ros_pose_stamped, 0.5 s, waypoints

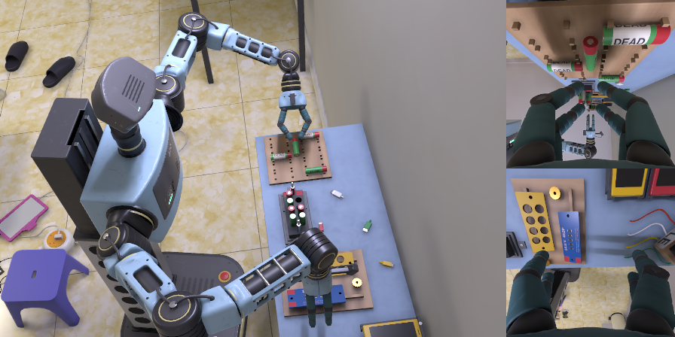R 502 -246 154, 0 0 -100, 19 -98 0, 112, tips 19 -66 131, 19 66 131, -19 66 131, -19 -66 131. L 414 299 83, 12 -76 -63, 99 15 0, 17, tips 19 17 131, 19 -17 131, -19 -16 131, -19 16 131. Base. Camera 531 -813 1411, -14 59 -80, 99 11 -9
right_pose: {position: {x: 0.5024, y: -0.2464, z: 0.1545}, orientation: {x: -0.996, y: -0.094, z: 0.000, w: 0.001}}
right_gripper: {position: 0.1117}
right_thumb: {thumb_x: 0.0186, thumb_y: -0.0659, thumb_z: 0.1311}
right_index: {index_x: 0.0186, index_y: 0.0657, index_z: 0.1312}
right_middle: {middle_x: -0.0186, middle_y: 0.0657, middle_z: 0.1312}
right_ring: {ring_x: -0.0186, ring_y: -0.0657, ring_z: 0.1312}
left_pose: {position: {x: 0.4137, y: 0.2986, z: 0.0830}, orientation: {x: 0.588, y: 0.687, z: -0.278, w: 0.324}}
left_gripper: {position: 0.0171}
left_thumb: {thumb_x: 0.0189, thumb_y: 0.0167, thumb_z: 0.1313}
left_index: {index_x: 0.0186, index_y: -0.0166, index_z: 0.1306}
left_middle: {middle_x: -0.0186, middle_y: -0.0160, middle_z: 0.1310}
left_ring: {ring_x: -0.0186, ring_y: 0.0164, ring_z: 0.1308}
base: {forward: 0.0000, left: 0.0000, turn_left: 0.000}

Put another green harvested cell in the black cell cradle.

right_pose: {position: {x: 0.5023, y: -0.2465, z: 0.1545}, orientation: {x: -0.996, y: -0.094, z: 0.000, w: 0.001}}
right_thumb: {thumb_x: 0.0186, thumb_y: -0.0658, thumb_z: 0.1312}
left_pose: {position: {x: 0.4120, y: 0.2978, z: 0.0341}, orientation: {x: 0.583, y: 0.693, z: -0.275, w: 0.322}}
left_thumb: {thumb_x: 0.0189, thumb_y: 0.0166, thumb_z: 0.1313}
left_index: {index_x: 0.0186, index_y: -0.0167, index_z: 0.1306}
left_middle: {middle_x: -0.0186, middle_y: -0.0161, middle_z: 0.1310}
left_ring: {ring_x: -0.0186, ring_y: 0.0161, ring_z: 0.1309}
base: {forward: -0.0001, left: 0.0001, turn_left: 0.000}
